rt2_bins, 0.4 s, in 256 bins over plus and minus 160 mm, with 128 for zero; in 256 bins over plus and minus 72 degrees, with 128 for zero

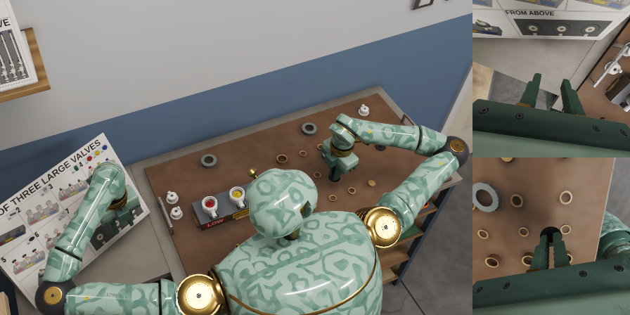R 392 -310 95, 0 -1 -100, -99 -16 0, 9. L 442 344 147, 0 1 -100, 22 -98 0, 35. Base. Camera -355 362 1348, 58 -26 -78, -40 -92 1

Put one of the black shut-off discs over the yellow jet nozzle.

0 144 200 137 129 128 128 255 128 128 128 128 128 128 174 128 128 128
